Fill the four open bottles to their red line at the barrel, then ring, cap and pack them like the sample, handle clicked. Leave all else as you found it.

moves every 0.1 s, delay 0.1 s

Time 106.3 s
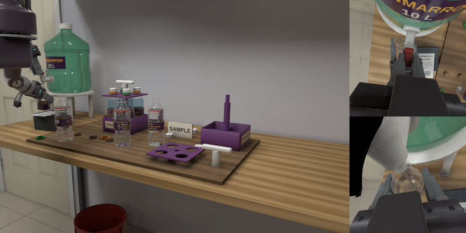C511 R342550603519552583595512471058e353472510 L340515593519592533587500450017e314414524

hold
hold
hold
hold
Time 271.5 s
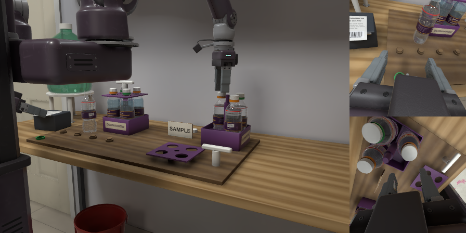C511 R533528492498600499519499402048e499418454 L367548526557542570578500437080e322456488

R435514501499491502500 L472496526501494500500
R434514501499491503500 L484498514
R435514501499491503500
R434514501499491503500
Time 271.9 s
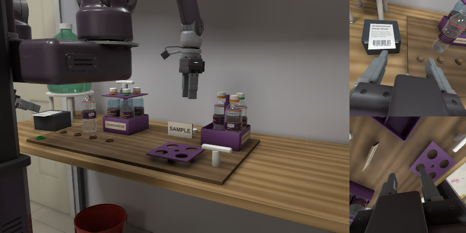C511 R504534494496600496532498405048e486417459 L357547536553542574581500442080e322454491

R434514501499491504500
R435514501500491504500
R434514501500491503500
R434514501499491503500
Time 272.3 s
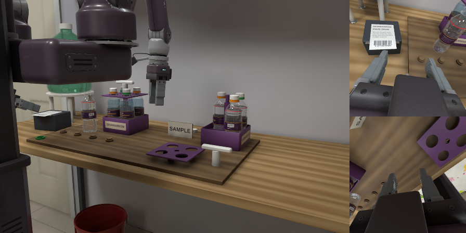C511 R476539495493600494545498411048e470419465 L357547536553542574581500442080e322454491

R433514501499491504500
R434514501499491504500
R435514501499491503500
R434514502500491504500
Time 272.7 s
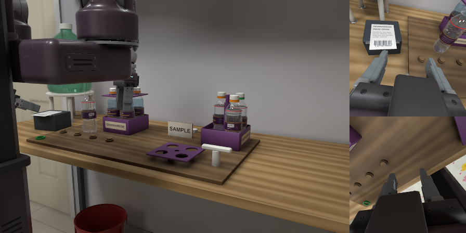C511 R448545497492599491557497418048e452425470 L357547536553542574581500442080e322454491

R434513501500491504500
R434513501499491504500
R434513501499491503500
R435513502500491503500
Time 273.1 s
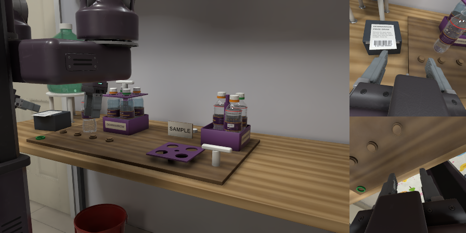C511 R419551498490599488568498426048e434433471 L357547536553542574581500442080e322454491

R438513501500492504500
R447511500499493503500
R460508500500495503500
R478505500500497502500
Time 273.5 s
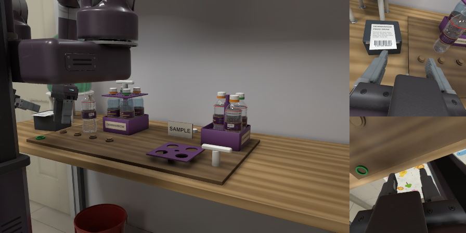C511 R395556499489598485576499435048e422443470 L357547536553542574581500442080e322454491

hold
R499501499
hold
B500501500
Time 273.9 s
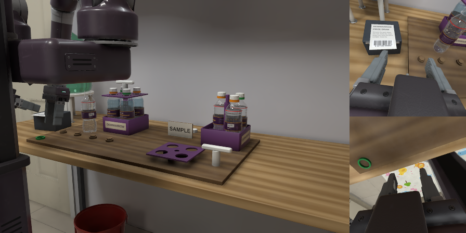C511 R391557499488598485577499436048e421444470 L357547536553542574581500442080e322454491

L499500498 B502508500
B506521500
B510534500
R497502502500500500500 B512543500
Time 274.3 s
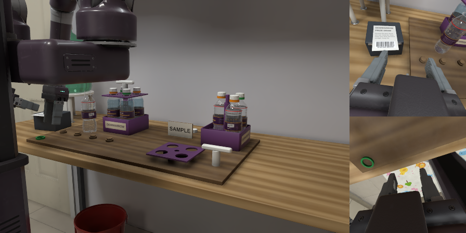C511 R387556503487598485577500436048e415444477 L353546539552542574581501442080e316454497

B513546500
B513545500
B511538500
B507526500
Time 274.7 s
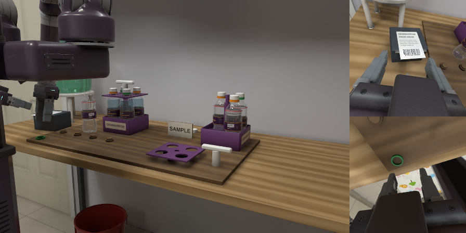C511 R372557519488598485577500436048e401444491 L338547555553542574581500442080e302454511

R503499496 B503511500
hold
hold
hold
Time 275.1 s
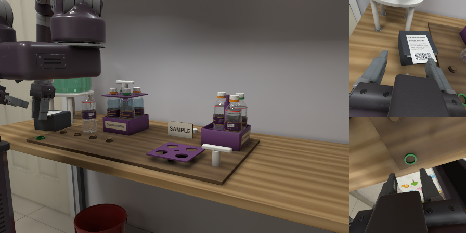C511 R369556522487598485577500436048e399443493 L335546558553542574581500442080e300454513

hold
hold
hold
hold
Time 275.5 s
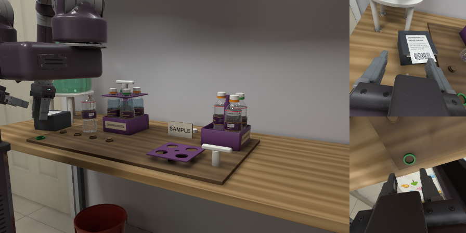C511 R369557522488598485577500436048e399444493 L335547558553542574581500442080e300454513

hold
hold
R501516496500507500500
R502531494500513500500
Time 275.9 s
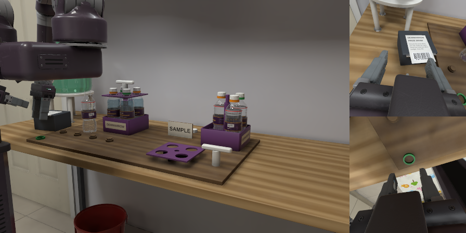C511 R369557522487598486576500435048e399446493 L335547558553542574581500442080e300454513

R502533493500512500500 L500500498
R500528494500508501500
R498522495500504501500
R498518496
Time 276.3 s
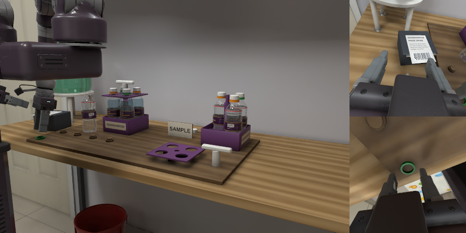C511 R369571520485598487565500424048e398455494 L335547558553542574581500442080e300454513

R499512497501501500500
R500506497
hold
R500501498
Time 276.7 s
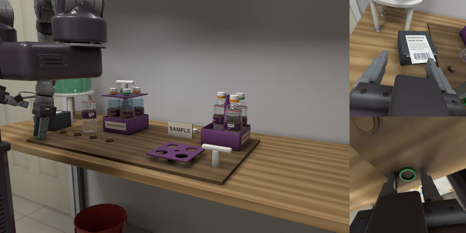C511 R369575519485598487564500423048e397458494 L335547558553542574581500442080e300454513

hold
R500501499500500500482
hold
hold
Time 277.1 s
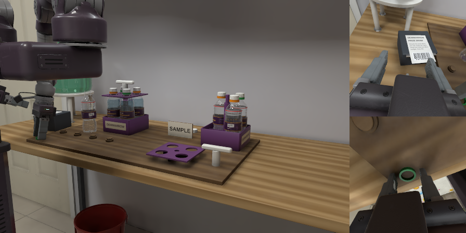C511 R369575519485598487564500423033e397458494 L335547558553542574581500442080e300454513

hold
hold
R501500498500500500496
hold
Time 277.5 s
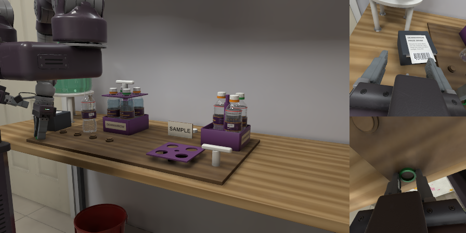C511 R369575519485598487564500423033e397458494 L335547558553542574581500442080e300454513

hold
hold
R503487500
R506472503501500499500
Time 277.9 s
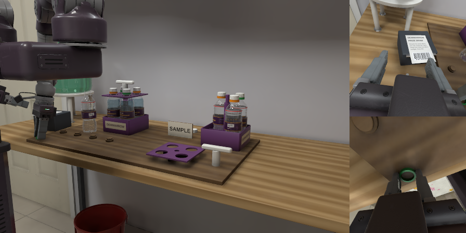C511 R369574519485598487564500423033e398456494 L335547558553542574581500442080e300454513

R512460506502500497500
R518453508503500495500 L503501498500501500500
R521448509504500494500 L520501495500508500500
R522447510504500494500 L539502491500516500500
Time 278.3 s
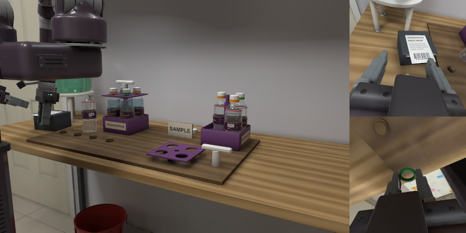C511 R375556523489599492564501423033e402438492 L337547558554542573580500440080e301454515

R525447512504500494500 L554503488500522500500
R528448514505500493500 L564503486500526500500
R533454517505500492500 L567503484500528500500
R538461520505500492500 L567503483500529500500
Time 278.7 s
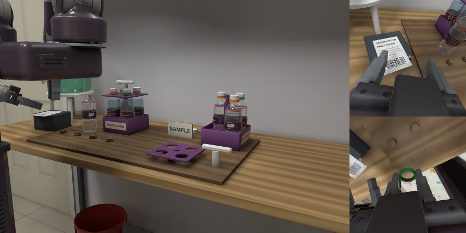C511 R386533529496600499564502423033e410421486 L362548553576542550555500417080e313456528

R543473524506500492500 L566504483500529500500
R546486525506500492500 L563504483500528500500
R540498521505500493500 L553503485500523500500
R530505515503500495500 L539501489500517500500
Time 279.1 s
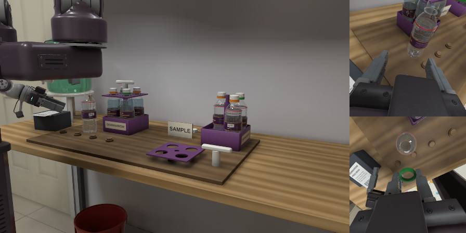C511 R404523540506600506565501424033e418417487 L390549547589542514516500401080e336456542

R516505507 L520500493500510500500
L505500496
L499500498
hold
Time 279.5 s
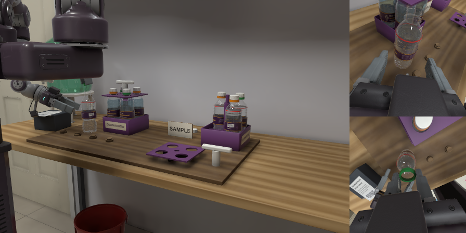C511 R410525543509599508565500424033e419418488 L398550544590543503503500400080e342456544

hold
R500503499501501500500
R498504499
R497505498
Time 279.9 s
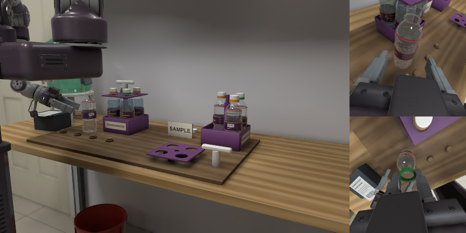C511 R409525544510599509564500423033e419418489 L398550545590543503504500400080e342456544

R497505497
R497505498
R498505498
R500506498
